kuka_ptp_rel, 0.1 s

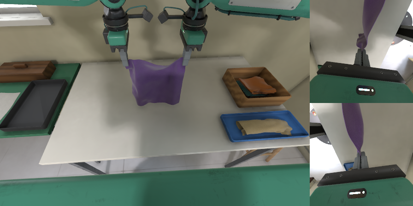R joints 116 36 -102 106 -69 88 -24, 539 -137 280, -1 1 -100, 100 1 -1, 2. L joints 123 28 -110 102 117 -81 -21, 541 84 284, 0 -1 -100, -100 -1 0, 2. Torso joints 570. Head -3 53. Camera 130 -4 573, 60 -3 -80, -5 -100 0

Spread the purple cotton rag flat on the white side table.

R: PTP_REL {A1 0.00, A2 0.23, A3 -0.01, A4 0.10, A5 -0.05, A6 0.05, A7 -0.11}
R: GRIP(0.1)
L: PTP_REL {A1 -0.02, A2 0.30, A3 -0.05, A4 0.22, A5 -0.12, A6 0.01, A7 -0.06}
L: GRIP(0.5)
